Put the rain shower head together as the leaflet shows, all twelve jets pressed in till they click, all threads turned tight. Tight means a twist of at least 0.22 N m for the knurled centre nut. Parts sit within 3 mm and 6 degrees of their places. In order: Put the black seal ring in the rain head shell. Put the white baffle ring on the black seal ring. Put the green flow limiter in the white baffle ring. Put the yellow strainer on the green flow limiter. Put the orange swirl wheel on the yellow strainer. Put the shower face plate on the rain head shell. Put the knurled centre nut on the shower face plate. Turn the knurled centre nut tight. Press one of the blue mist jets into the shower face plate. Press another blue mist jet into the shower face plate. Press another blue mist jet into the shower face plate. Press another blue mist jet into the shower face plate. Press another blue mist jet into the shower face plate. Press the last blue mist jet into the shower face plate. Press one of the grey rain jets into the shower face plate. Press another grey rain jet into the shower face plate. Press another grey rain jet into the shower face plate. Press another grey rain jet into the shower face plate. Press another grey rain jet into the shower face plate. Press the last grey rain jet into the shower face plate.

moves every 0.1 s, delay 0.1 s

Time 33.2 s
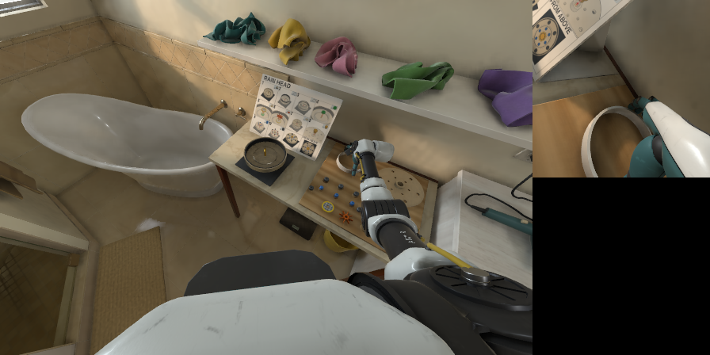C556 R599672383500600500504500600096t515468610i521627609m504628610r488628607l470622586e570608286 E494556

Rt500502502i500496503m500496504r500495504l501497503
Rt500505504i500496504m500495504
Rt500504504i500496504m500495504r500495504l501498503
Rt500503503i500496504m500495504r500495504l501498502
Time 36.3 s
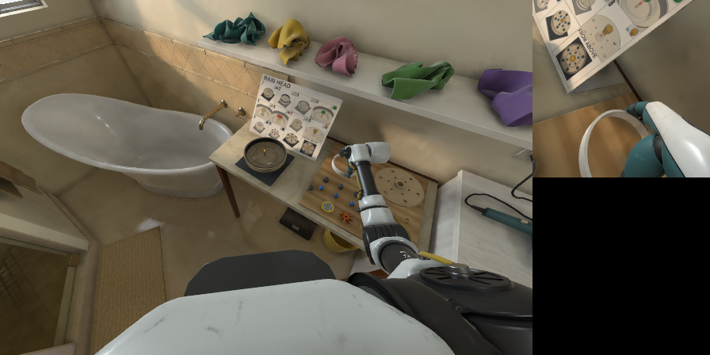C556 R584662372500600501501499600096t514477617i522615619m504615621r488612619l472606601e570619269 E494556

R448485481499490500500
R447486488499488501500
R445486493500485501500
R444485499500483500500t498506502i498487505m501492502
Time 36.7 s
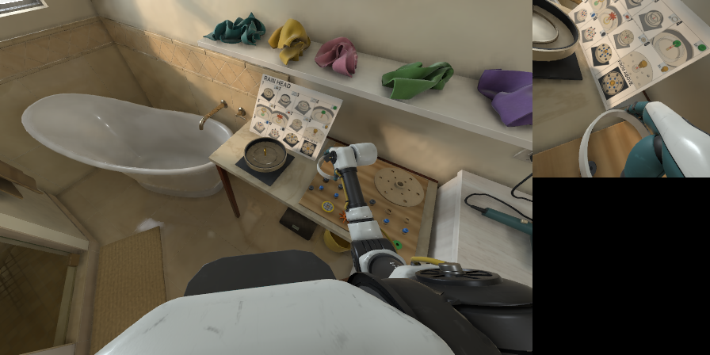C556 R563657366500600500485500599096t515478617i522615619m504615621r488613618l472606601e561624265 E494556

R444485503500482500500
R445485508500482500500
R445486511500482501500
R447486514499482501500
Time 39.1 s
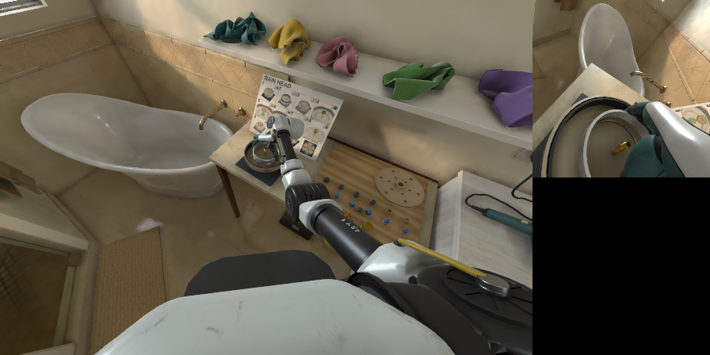C556 R495659388493600501424494564096t516477617i521615620m504614621r488612619l472606601e522604295 E494556

R498504500
R497501501
R497502501499500498500
R498503500497500496500t495507502i499486504r502494502
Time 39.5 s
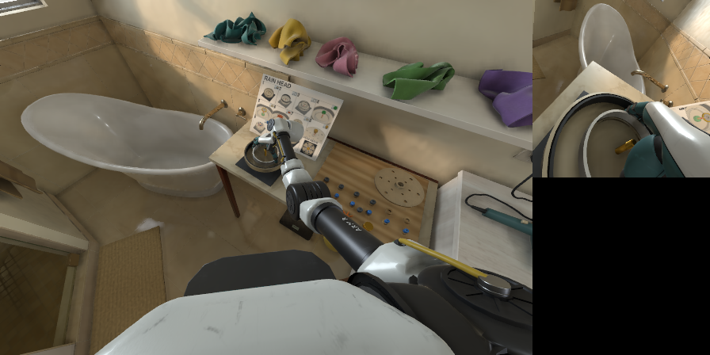C556 R495661389493600500424495564096t516477617i521615620m504614621r488611619l472606601e522602297 E494556

hold
R499501498
R500500498500500500500
hold
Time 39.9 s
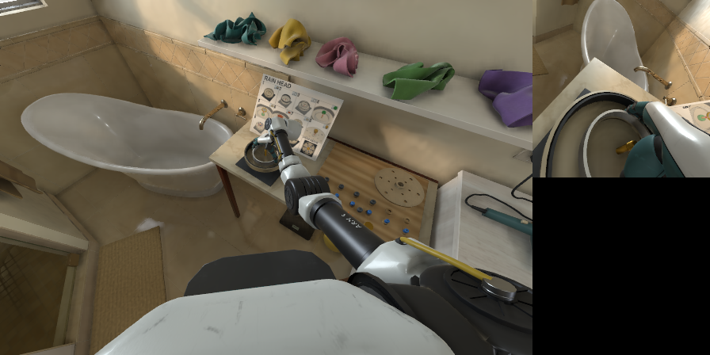C556 R495661389496600497424499564096t516477617i522614619m504614621r488612619l472606601e521600298 E494556

hold
Rt501506502i498491503m501494501r501495502
Rt498502501i499497502m500498501r500498501
Rt500499499i500501499m500501499r500501499l500501499
Rt499497498i500502498m500503498r500503498l500503498
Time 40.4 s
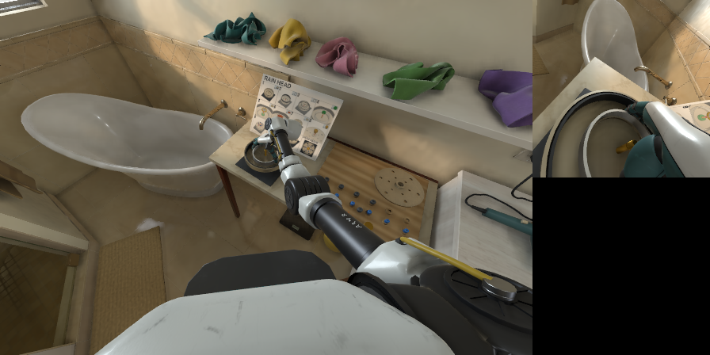C556 R495661389496600497423499564096t517476617i522616619m504615621r488613619l472606601e521600299 E494556

Rt501495497i500504497m500505497r500503497l500506496
Rt498490491i499512490m500510491r500513490l499512490
R499498499t496491490m500509492r500510492l499511491
Rt498496495i500506495m500507494r500508494l499508492
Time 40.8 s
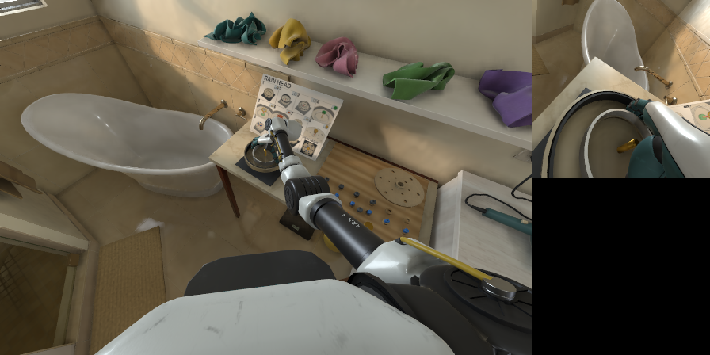C556 R495662388496600497423499564096t515465608i521626610m504625613r488624610l471618591e521600298 E494556

Rt500501500m500503498r500504497l499505495
Rt501502502
R499496498
R499489499r500501499
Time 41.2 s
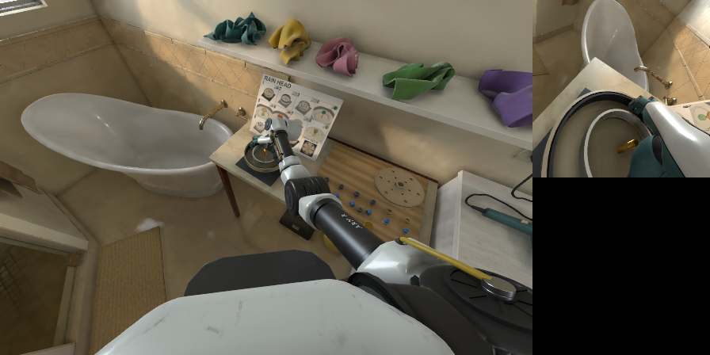C556 R495661388496600497424499564096t515466608i521627609m504628611r488627608l470623586e521600298 E494556

R499481499
R499476499
R499476498
R499476499
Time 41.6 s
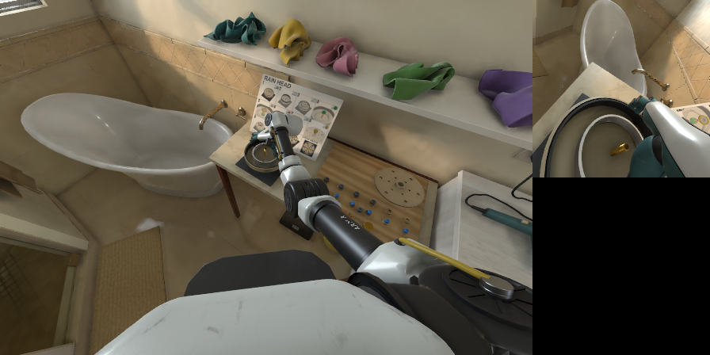C556 R495653388496600498424499564096t515466609i522627609m504628611r488628607l470623586e521601297 E494556

R499478499
R499485499
hold
hold
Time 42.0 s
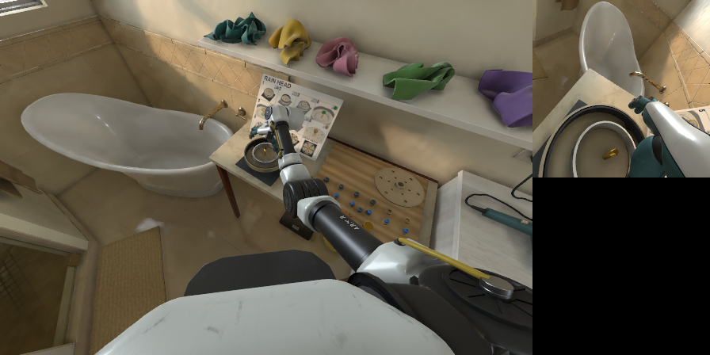C556 R495648388496600497424499564096t515466609i522627609m504628611r488628607l470623586e520601297 E494556

hold
Rt500501501i500499501
Rt500505505i500494506m500497503r500491504l500499501
Rt503510509i501487511m501490508r499455508l501482514
Rt500517512i502485511m502488510r501422485l506441516
Rt500516509i502485508m502487509r502430462l508422488
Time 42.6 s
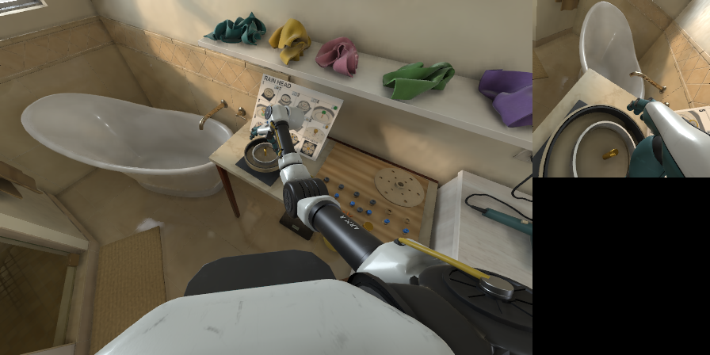C556 R495648388496600497424499564096t516474616i522619618m505621617r487596615l471610597e520601297 E494556

Rt501511505i501490505m501487507r503463454l507442457
Rt500505502r501490476l503477462
hold
Rr500500498
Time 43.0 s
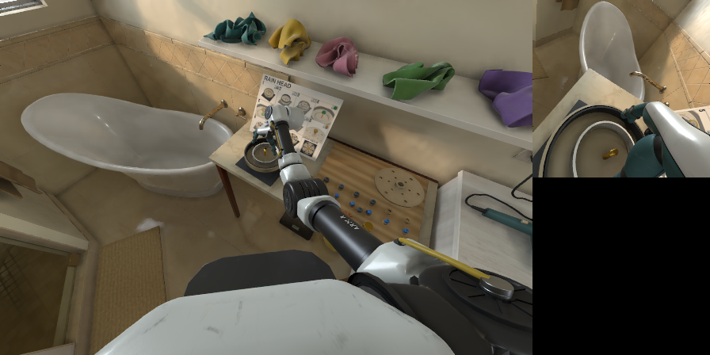C556 R495648388496600497424499564096t516487623i524607624m506607625r490540570l479539564e520601297 E494556

R501498498t499511501i500492501m500494500r500500496l500500496
R507496493500497500500t500512501i500485501m500488500
R514494486500494500500t500514501i500486501m500488500
R523494478500491499500t500510500i500488500m500488500
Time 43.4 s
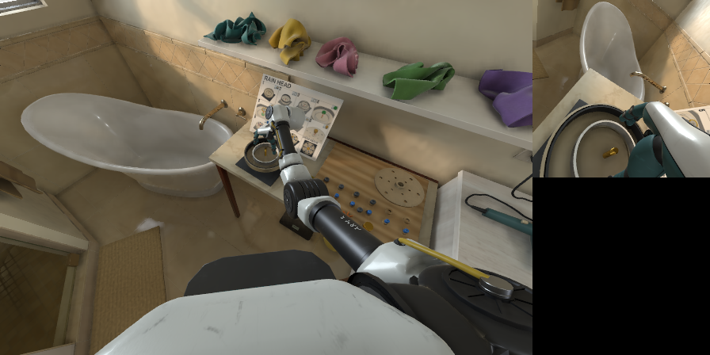C556 R497647387496600497422499562083t515498624i523594625m506597625r490540566l478539560e523603296 E494556

R531494473500488499500t500507500i500488500m500488500
R538498468500485500500t500505500i500489500m500488500
R543502464500483500500t500510500i500496500m500489500
R545505462500482500500i500496500m500495500
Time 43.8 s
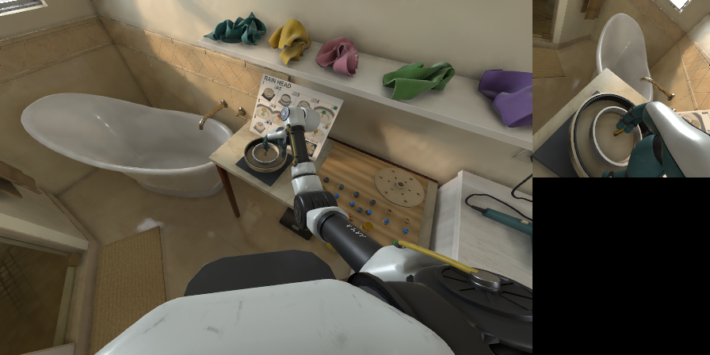C556 R510646376497600498412499548058t515508625i523580626m506582625r490540566l478539559e533612289 E494556

R545504462500481500500t500504500m500497500
R545504462499481500500t500503500
R546504461499482500500t500503500i500498500m500497500
R545505462500482500500t500502500i501500500m500499500
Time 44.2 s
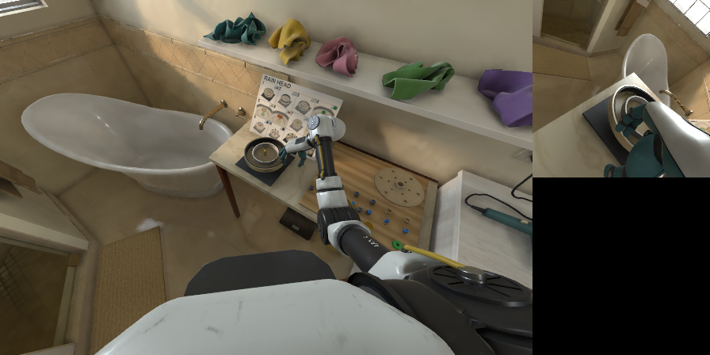C556 R529649361498600498403499523047t515515625i523577626m506578625r490540566l478539559e551618281 E494556

R545505462500482500500i500501500
R545504462499482500500i500501500
R546504462499482500500
R545504462500482500500
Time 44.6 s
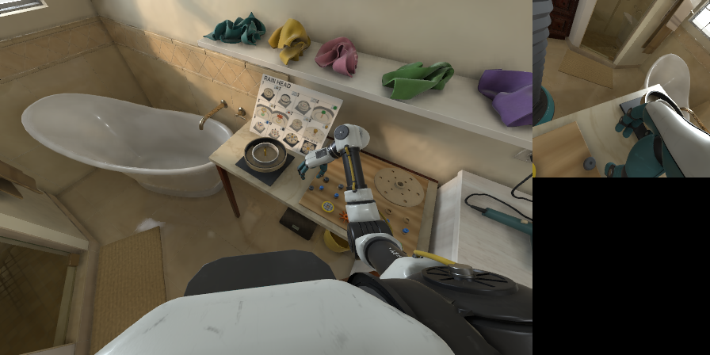C556 R547651345500600498400499498046t515517625i524577626m506577625r490540566l478539559e570618272 E494556

R545505462500482500500
R545504462500482500500
R545504463500482500500
R545504463500482500500
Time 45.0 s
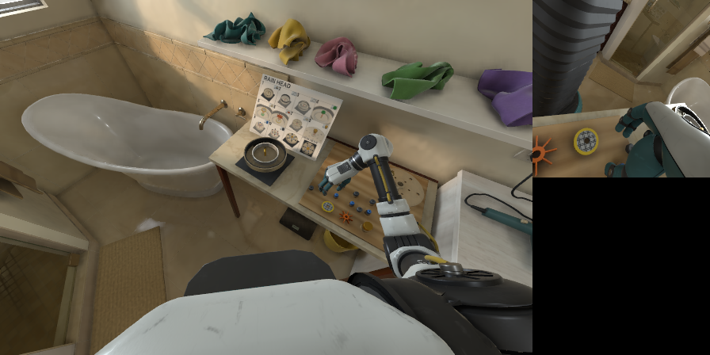C556 R566653330500600499404500472046t515517625i524577626m506577625r490540566l478539559e588612261 E494556

R545505462500482500500
R545504462500482500500
R544504462500483500500
R544504463500483500500
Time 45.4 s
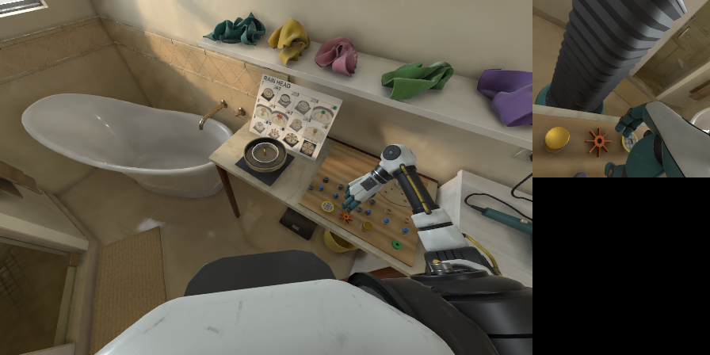C556 R585656314500600500414500449046t515517625i524577626m506577625r490540566l478539559e602601251 E494556

R545505463500482500500
R545507463500482500500
R542509464500483500500
R538510468500485500500
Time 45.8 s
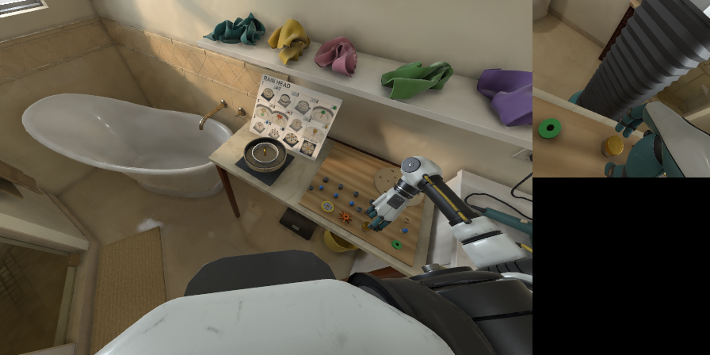C556 R603659299500600500430500429046t515517625i524577626m506577625r490540566l478539559e612588243 E494556

R534509472499486500500
R527508477500489500500
R520506482500492499500
R511502490500495499500
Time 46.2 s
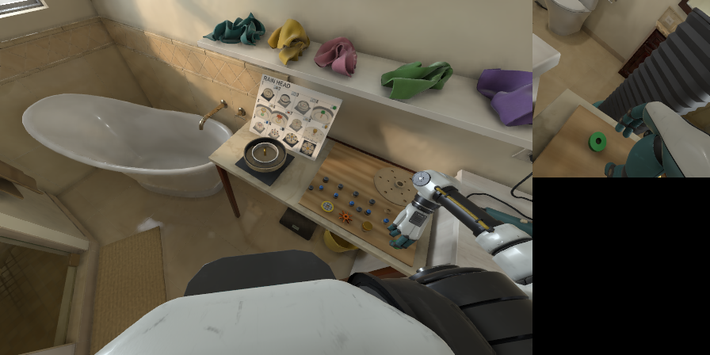C556 R616663288499600500443500418046t515517625i524577626m506577625r490540566l478539559e615582240 E494556

hold
hold
hold
hold
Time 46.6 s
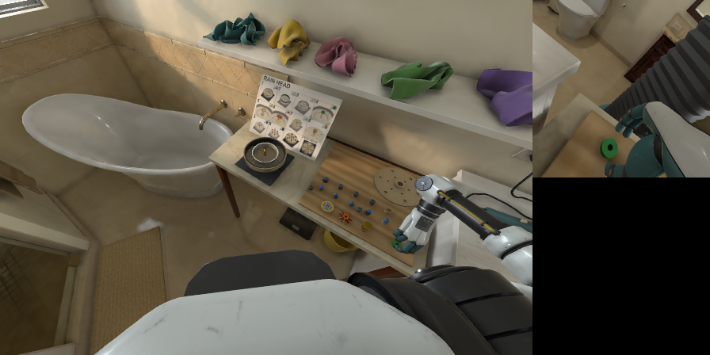C556 R618664287500600500446500416046t515517625i524577626m506577625r490540566l478539559e616581240 E494556

hold
R499499500
hold
hold
hold
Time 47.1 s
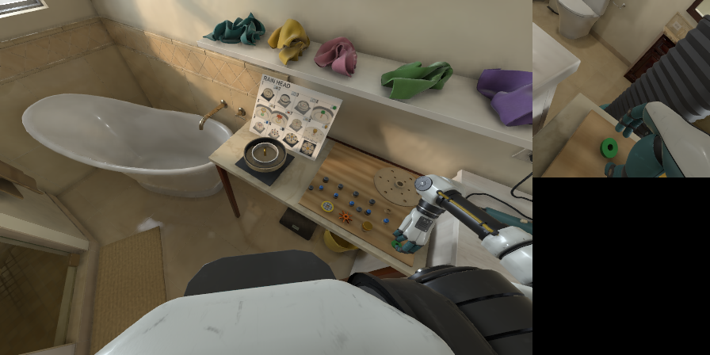C556 R618664287500600500446500416046t515517625i524577626m506577625r490540566l478539559e615582240 E494556

R497506498
R496513496
R497516496
R498513498
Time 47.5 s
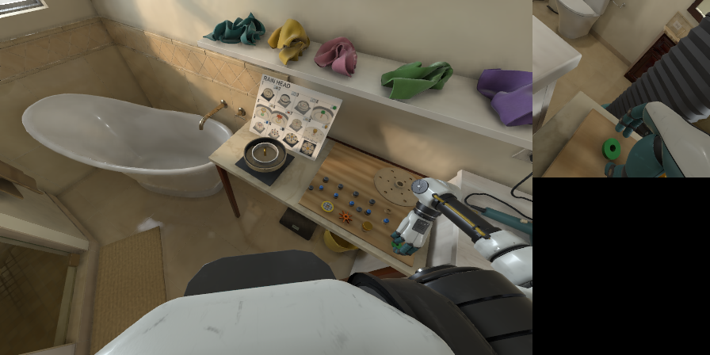C556 R618669286500600500446500416046t515517625i524577626m506577625r490540566l478539559e613587239 E494556

R498507499
hold
R499499500
hold
Rt500499500
Rt500505500i500495500m500495500
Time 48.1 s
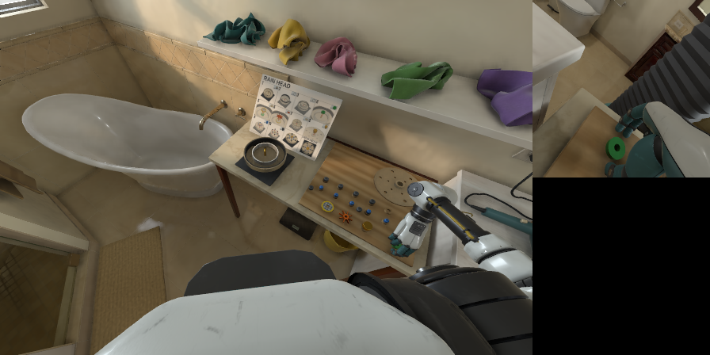C556 R618671286500600500446500416045t515517625i524577626m506577625r490540566l478539559e611590239 E494556

hold
Rt500505500i500494500m500495500
Rt500505500i500494500m500495500
Rt500505500i500494500m500495500
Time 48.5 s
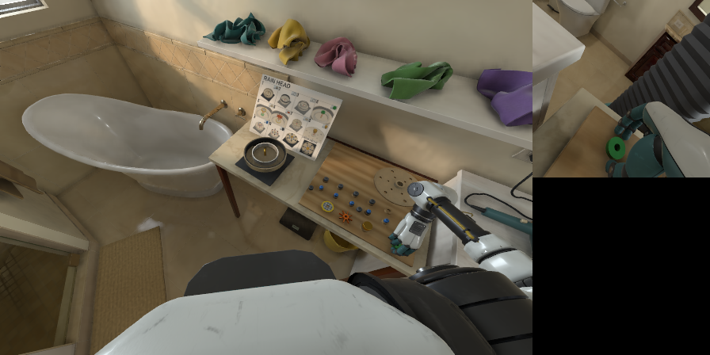C556 R618671286500600500446500416035t515521625i524571626m506571625r490540566l478539559e611590239 E494556

Rt500505500i500494500m500495500
Rt500506500i500494500m500495500
Rt500506500i500494500m500495500
Rt500502500i500493500m500495500
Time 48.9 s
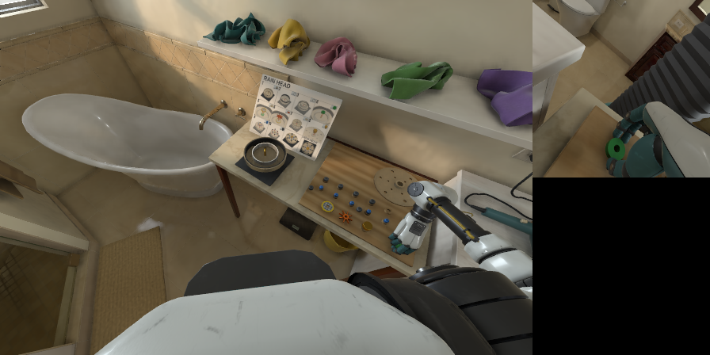C556 R618671286500600500446500416027t515523625i524565626m506565626r490540566l478539559e612590239 E494556

Rt500508498i499497499m500498499
R499500500t501515496i499495498m500496498r500500498l501501498
Rt502522494i499493497m500494497r500500497
Ri499491497m500492497l501501497
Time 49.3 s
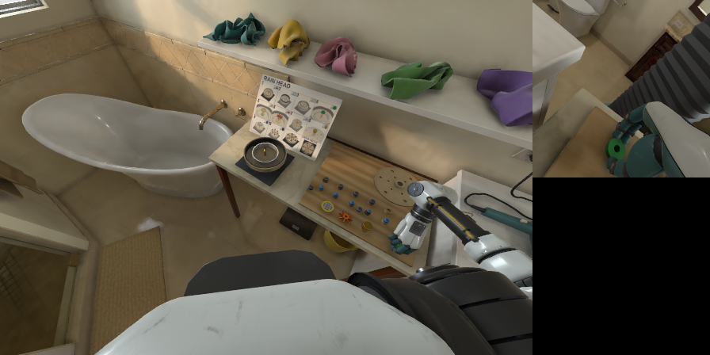C556 R618671286500600500446500416024t515526625i524564626m506565626r490540564l479539558e611590239 E494556

Ri498490497m500491496r500500497
Rr500500497l500500498
Ri498490497r500500497l500500498
hold
Rr500501497l500501498
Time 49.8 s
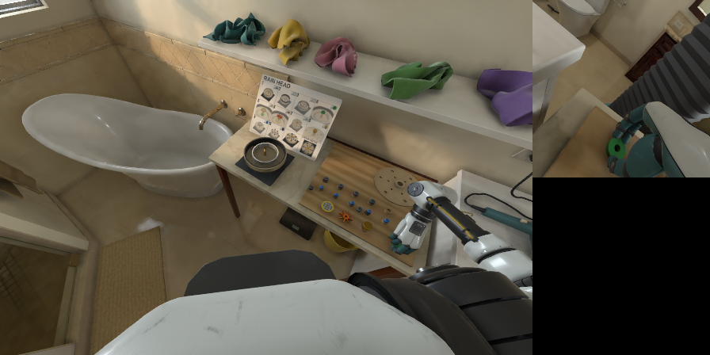C556 R618671286500600500446500416023t515526624i524564626m506564625r490540560l479540554e611590239 E494556

hold
hold
R496490503500501500500r500501498l500501498
R491482507500503500500
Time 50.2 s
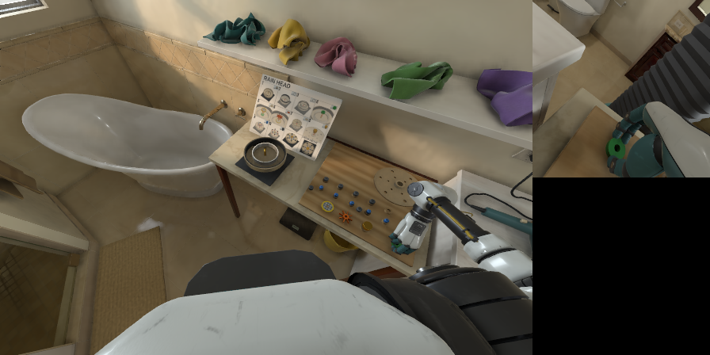C556 R617670286500600500446500416023t515526625i524564626m506564625r490541558l478541553e612589239 E494556

R480477516500507500500
R470477523500512500500r500501499
R462476531500515500500
R458478534500516500500
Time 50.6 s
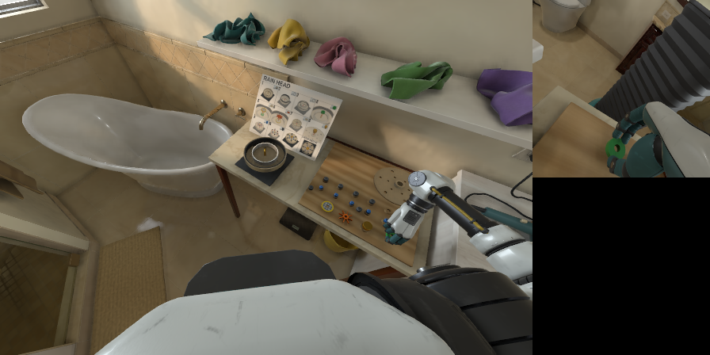C556 R607661295500600500434500425023t515526625i524564626m506564625r490542556l478542551e613586242 E494556

R455484537500517501500
R454490538500518501500
R453493539500519500500
R453493538500518500500
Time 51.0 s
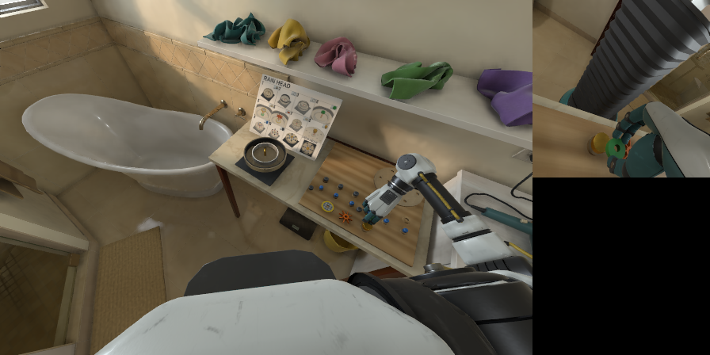C556 R589656310500600500417500444023t515526625i524564626m506564625r490542556l478542551e604599249 E494556

R453493539500518500500
R454494538500518500500
R453494538501518500500
R453493537501518500500
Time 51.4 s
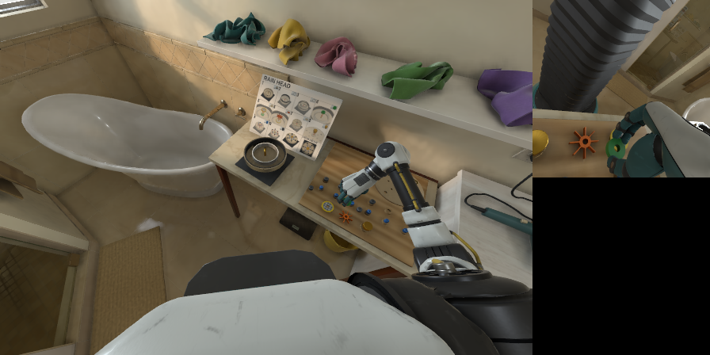C556 R570654326500600499406499467023t515526625i524564626m506564625r490542556l478542551e589611260 E494556

R454493537501518500500
R454493538500518500500
R453493538500519500500
R453493538501518499500
